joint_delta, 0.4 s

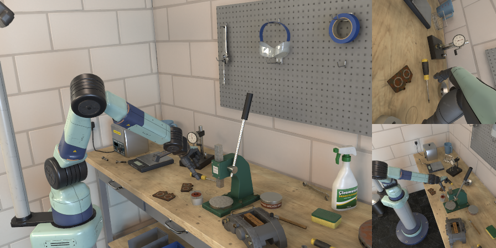R joints 45 39 66 116 14 16 -110, 490 174 88, 47 8 -88, -6 100 6, 96, tips 15 -12 123, 23 105 124, 6 105 125, -9 40 66, -22 39 60. Camera 504 -1213 668, -3 96 -26, 100 1 -7

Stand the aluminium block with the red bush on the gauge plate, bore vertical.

R745621602616404470322500t500500500i500500500m500500500r500500500l500500500
